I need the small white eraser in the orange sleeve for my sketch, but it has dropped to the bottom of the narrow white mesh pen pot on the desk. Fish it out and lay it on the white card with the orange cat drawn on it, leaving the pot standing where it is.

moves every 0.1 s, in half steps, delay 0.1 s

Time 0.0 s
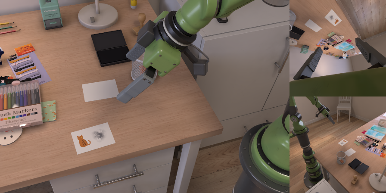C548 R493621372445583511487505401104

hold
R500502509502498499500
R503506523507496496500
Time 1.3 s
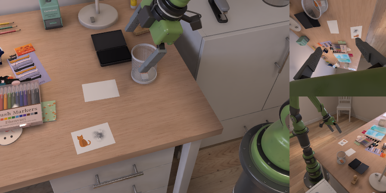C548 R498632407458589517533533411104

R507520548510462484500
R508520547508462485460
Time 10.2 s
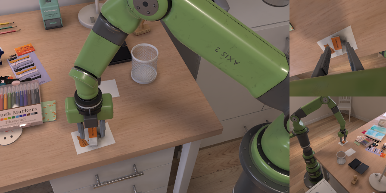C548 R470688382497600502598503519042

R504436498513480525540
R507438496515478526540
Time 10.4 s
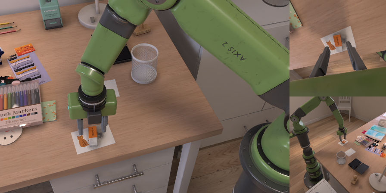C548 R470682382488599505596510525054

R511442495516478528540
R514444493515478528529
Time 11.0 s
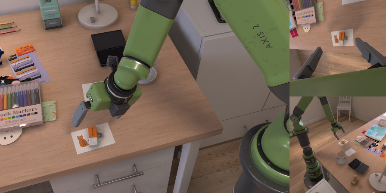C548 R475665380458590514582530549104

R525462487512482523500
R518472491509488518500
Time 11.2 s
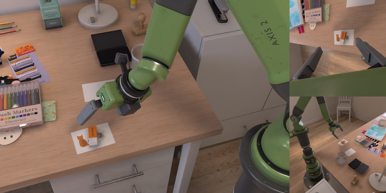C548 R477661378449585515575535556104

R511484495505492511500
hold
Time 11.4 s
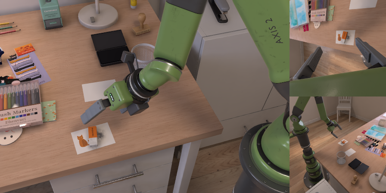C548 R479658378444581516571538559104

hold
hold
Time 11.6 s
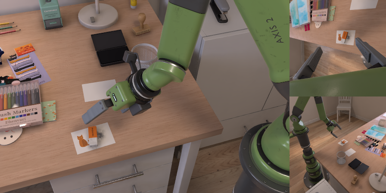C548 R479658377443581516570538560104

hold
hold
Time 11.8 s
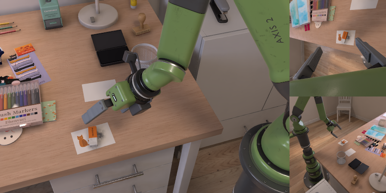C548 R479658377443581515570538560104

hold
hold
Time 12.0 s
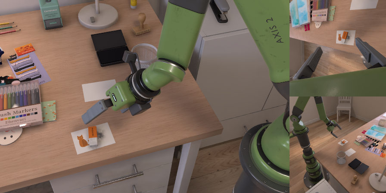C548 R479658377443581515570538560104

hold
hold
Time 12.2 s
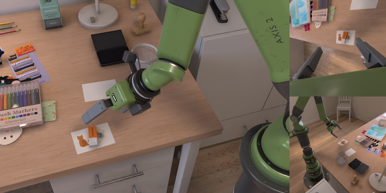C548 R479658377443581515570538560104

hold
hold
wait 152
done
